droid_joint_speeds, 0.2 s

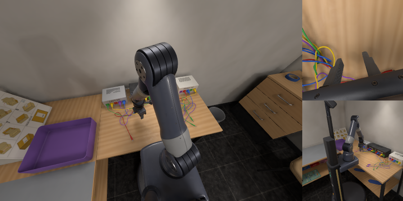R joints -22 39 107 2 34 -89, 402 142 91, -1 2 -100, -94 -33 0, 45. Torso joints 552. Base. Head -12 53. Camera 14 139 770, 59 -12 -80, -20 -98 0

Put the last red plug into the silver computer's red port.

[-0.43, -0.13, 0.28, 0.00, -0.10, -1.17, 0.59, 0.000, 0.000, 0.000, 0.00, 0.00, 0.00]
